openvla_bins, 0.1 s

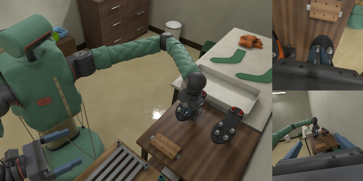R -195 168 574, 85 -31 43, 52 53 -67, 110. L 258 111 976, 0 72 69, -71 -49 50, 15. Camera 928, 1 -72 -70

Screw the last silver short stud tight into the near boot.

128 128 128 128 128 128 255 128 128 128 128 157 156 16
